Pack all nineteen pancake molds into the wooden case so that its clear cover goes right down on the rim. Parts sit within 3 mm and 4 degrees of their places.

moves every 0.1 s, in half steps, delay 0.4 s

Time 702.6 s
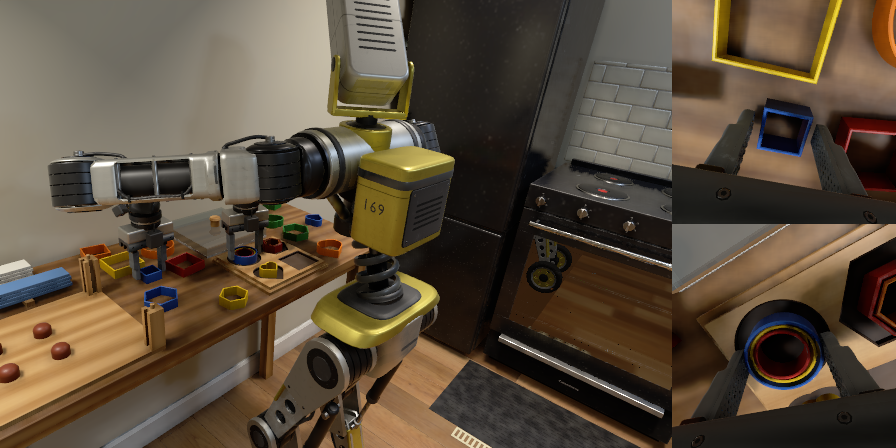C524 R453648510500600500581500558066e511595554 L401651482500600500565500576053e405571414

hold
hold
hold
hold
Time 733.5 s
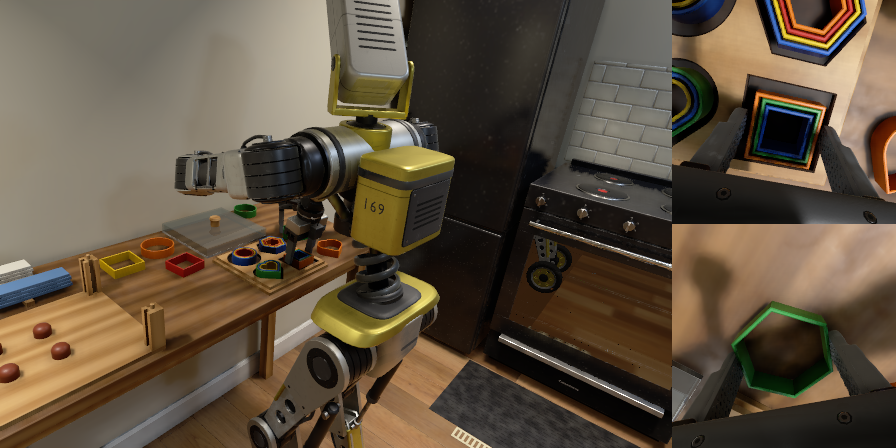C524 R484650561500600501599500515076e552577576 L489647513485598512564500577066e432583476

R492466481500496500500 L418482481496496496500
R487470469500492500500e480484502 L410492478495496494500
R482476459500492500500 L408498476495496494514
R478482452500490498500 L406502476495496494500
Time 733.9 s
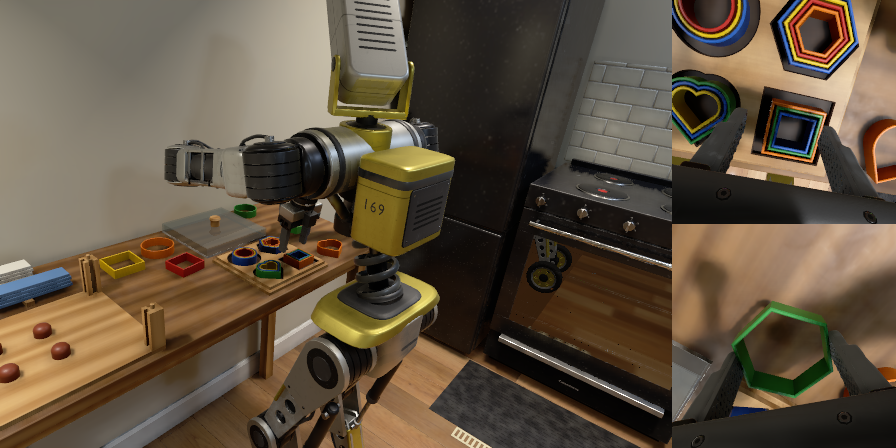C524 R484643560500600501599500515076e553575577 L483638512486598512563500577066e428578474

R475488446498490500500 L406504478493494495500
R475496444498490500500 L406506478495494494500e469488424
R477502444500490500500 L408508476495496494500e475488428
R477506446500490500500 L406510476495496494500e482490435
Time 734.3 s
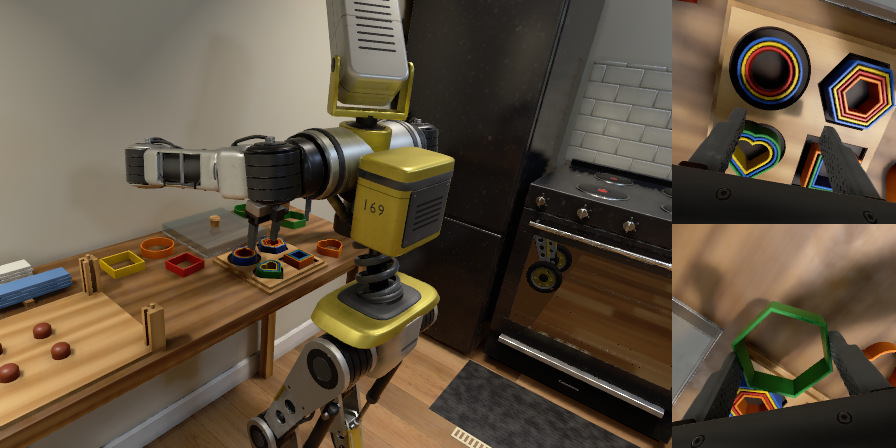C524 R480637553500600501598500520076e549572577 L463637507490599508561500579080e415575458

R479508450500490500500 L408512478495494494500e487494441
R482510457500492500500 L412514480495494494500e492498451
R485510463498494500500 L420516481495496494500e494498460
R487512471498494500500 L434516484498498496500
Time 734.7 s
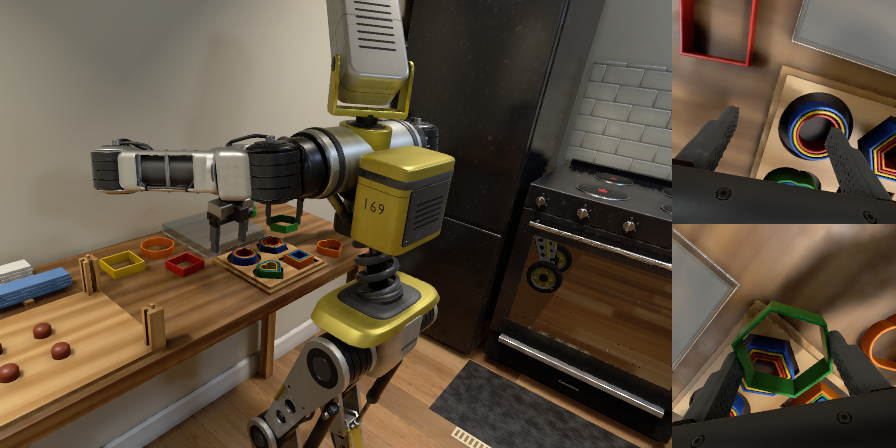C524 R475636541500600500596500528076e539573575 L442638502494600504558500581080e407572441

R490512479500494500500 L451512488498498498500
R495506488 L473506492
R498502496
hold
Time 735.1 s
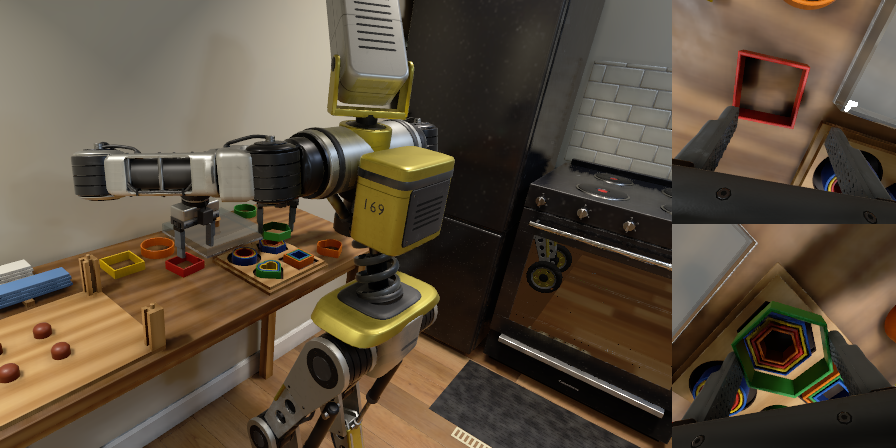C524 R471638531500600500594500534076e530575573 L423641498499600501555500584080e405572430

hold
R500504502 L502514500
R500512502500502502500 L502526500500500498500
R500522502 L500530502
R500528500 L500528502
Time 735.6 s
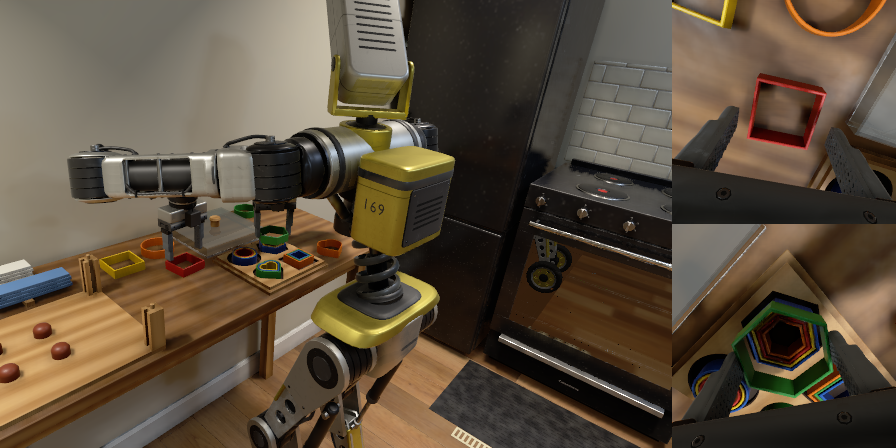C524 R470640529500600500593500535076e527576571 L418643497500600500554500584080e405572428

R500530500 L500524500
R500528500 L500518500
R498518500 L500508500
R500506500
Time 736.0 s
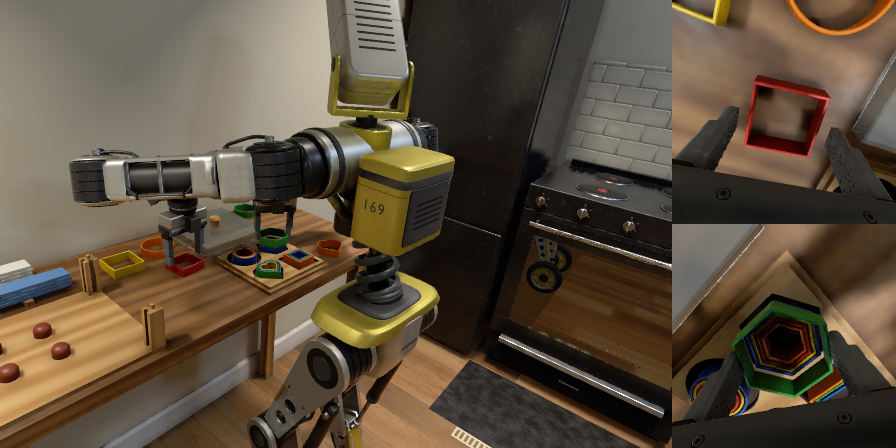C524 R470642530500600500594500535076e528578571 L418646497500600500554500584080e405574428

hold
R500500500500500500510 L500500500500500500482
R500500500500500500509
hold
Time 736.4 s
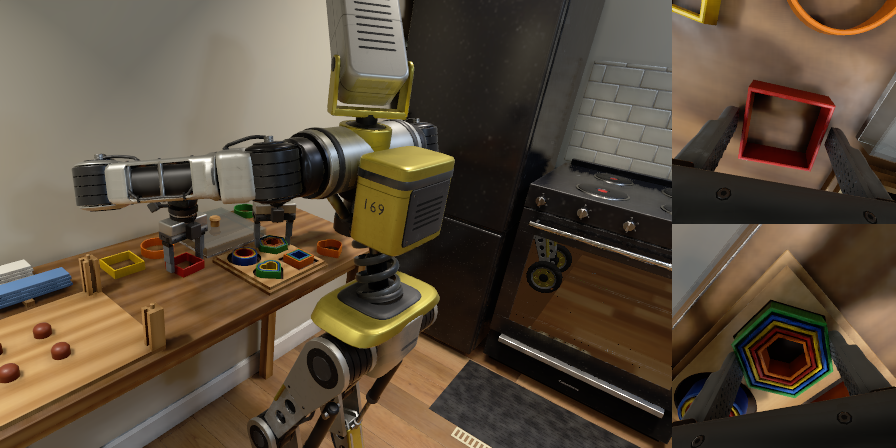C524 R469648530499600500594501535076e528580571 L418651497500600500554500584080e406576429

hold
hold
hold
R500482500 L500480500
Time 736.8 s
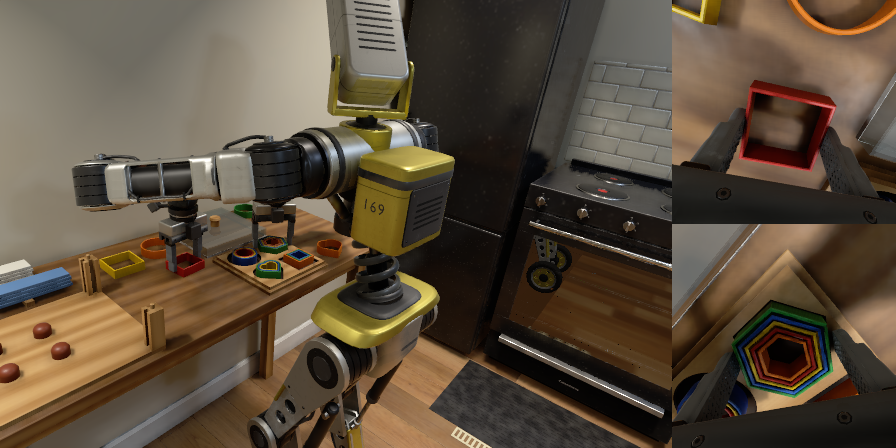C524 R470648530499600500594500535085e528580571 L418651497500600500554500584066e406576429

R500464502 L502458500
R493456513502498500500 L514450503
R485460531502496500500 L535452507
R473470555504492502500 L558460517500502500500e501482530
R464480573508488503500 L578468521500504500500e504488544
R461488584510484505500 L590480522500504500500e506494550
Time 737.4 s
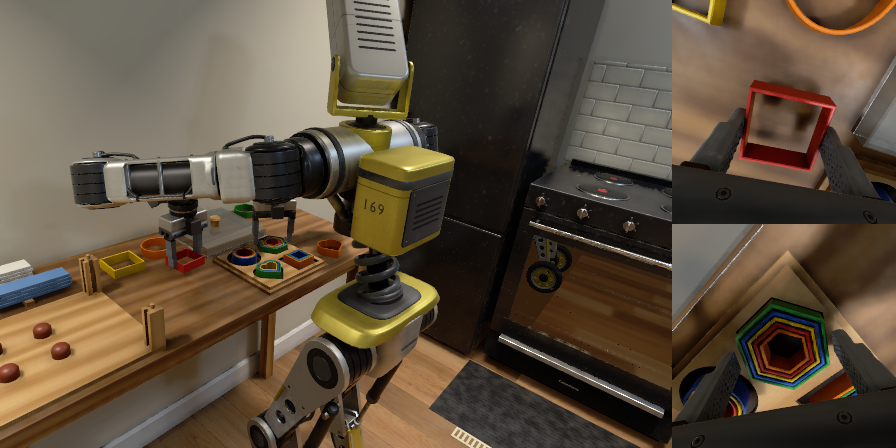C524 R470644530499600500594501535085e528578571 L419647497500600500554500584066e405574428

R458494588510484505503 L594488524500504500500
R456500588510484505500 L596492524500506500500
R458504588510484505500 L596496524500506498500
R458506588511484507500 L596502524500504498500
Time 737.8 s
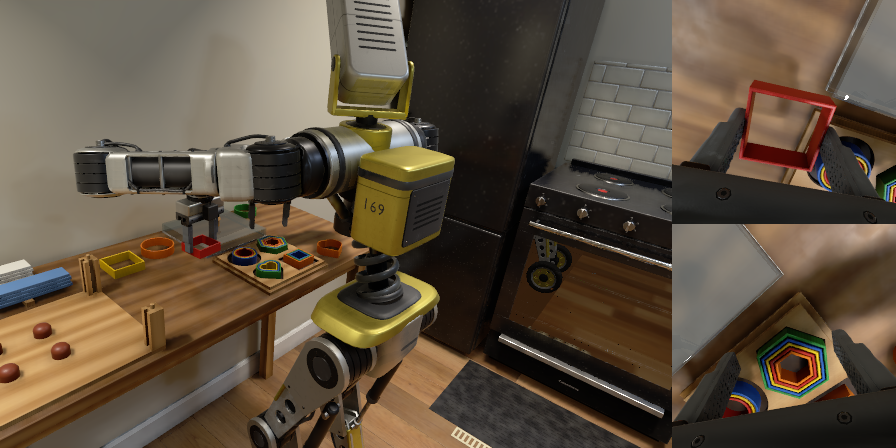C524 R464637541498600504592500540085e528573572 L431638500500600500556500583066e405571433

R458506588509484507500 L594504524500504500500
R458510588509482507500 L594506524500504500500
R457512586511482507500 L594508522500504500500
R459514582511484507500 L590512522500504500500e548512568
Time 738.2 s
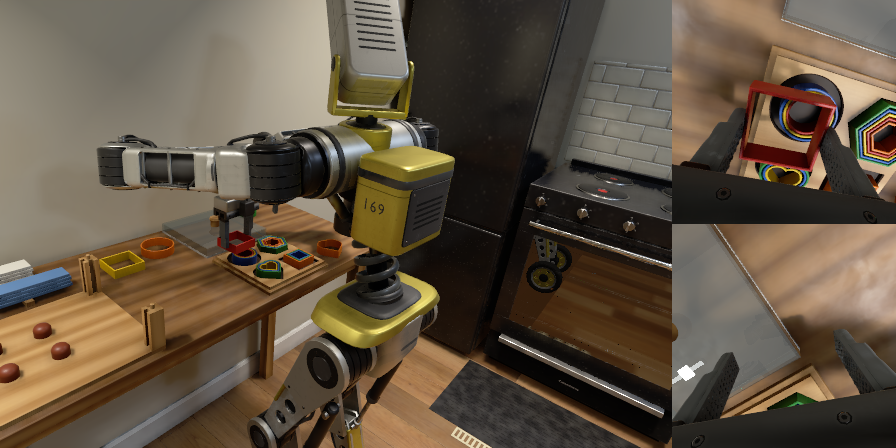C524 R456637558494599510587500550088e528572572 L449636504500600500558500581066e409572447

R461514576509486507500 L584512521500504498500e550508562
R469514561507488505500 L568512516502504498500
R478512544505492506500 L549512512502504500500
R486508523502496504500 L527508506
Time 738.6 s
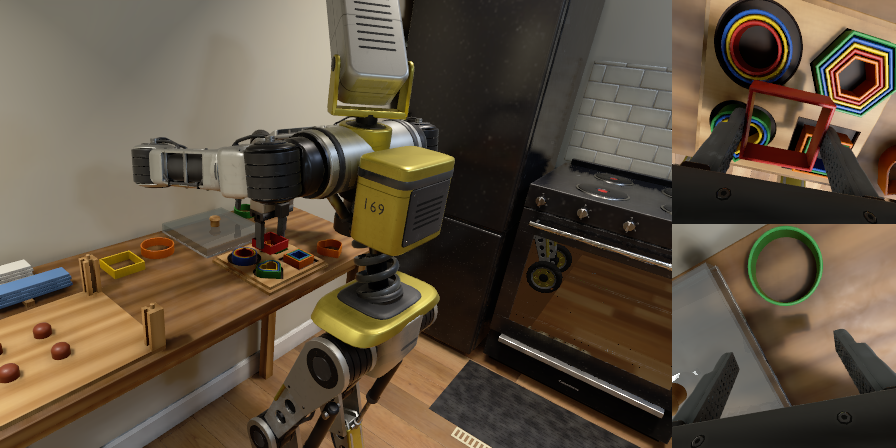C524 R447639578488598516579500561088e524572571 L470637509500600499561501579066e418576463

L508502503
hold
hold
R500510500 L500506498
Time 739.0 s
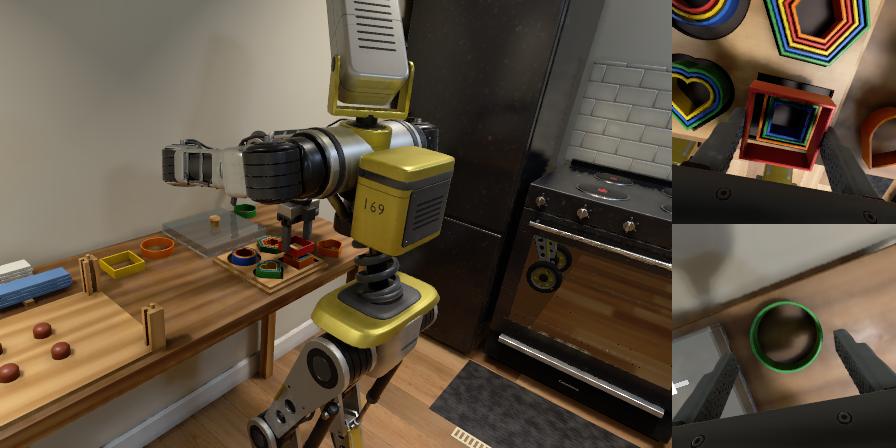C524 R439642594482596520573500569088e518574568 L488640513500600500564500577066e428578474

R500522500 L502512496
R500528500 L500522496
R500528500 L500530498
R500524500 L500532500
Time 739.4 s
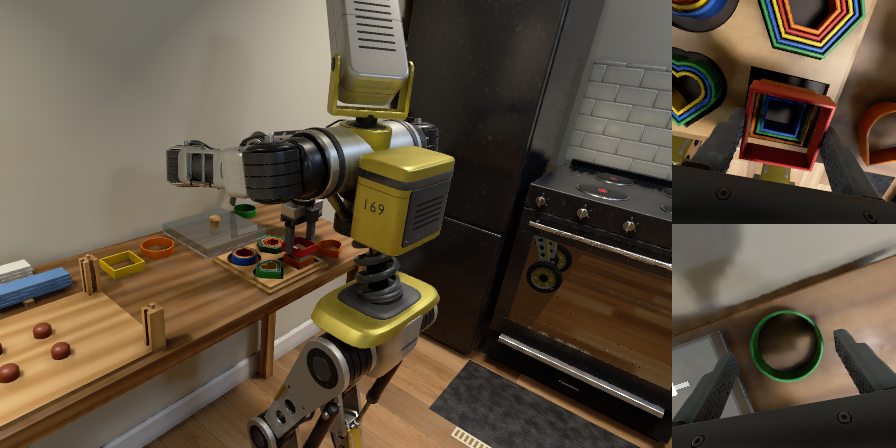C524 R439642595481596520572500569088e518575567 L489640513500600500564500577066e429578475

R500518500 L500528500
L500516500
hold
hold
